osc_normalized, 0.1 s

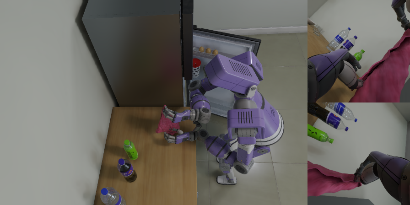R 477 103 1205, 88 -47 4, 43 85 31, 0, tips 15 39 125, 21 51 126, 9 53 127, -13 47 122. L 476 121 984, 90 -43 -6, -43 -86 -27, 36, tips 15 -22 124, 21 -72 125, 4 -72 125, -13 -73 122. Camera 285 829 2410, 18 -53 -83, -98 -15 -12

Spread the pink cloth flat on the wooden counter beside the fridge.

[0.000, 0.000, 0.000, 0.000, 0.000, 0.000, 1.00, 0.000, 0.000, 0.000, 0.000, 0.000, 0.000, 0.000, 0.000, 0.000, 0.000, 0.000, 0.000, -0.008, 0.007, -0.014, 0.000, 0.000, 0.000, 0.25, 0.000, 0.000, 0.000, 0.000, 0.000, 0.000, 0.000, 0.000, 0.000, 0.000, 0.000, 0.000]
